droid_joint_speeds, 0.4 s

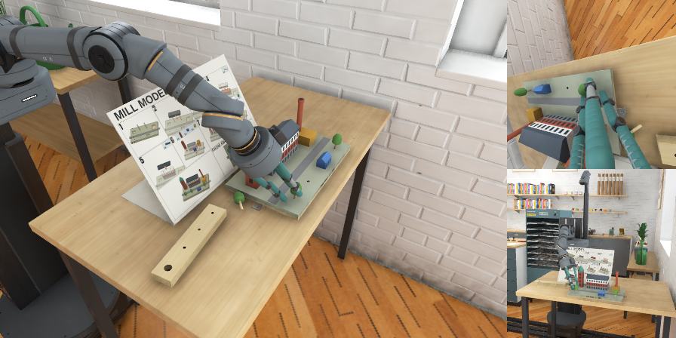R joints -29 14 79 45 -133 -41 149, 774 339 54, 31 44 -84, 54 -81 -22, 33. Torso joints 827. Base. Camera 1066 -281 650, -43 66 -61, 84 54 0

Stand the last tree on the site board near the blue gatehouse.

[0.00, 0.01, -0.02, 0.02, 0.01, 0.00, -0.01, 0.64, 0.000, 0.000, 0.000, 0.000]
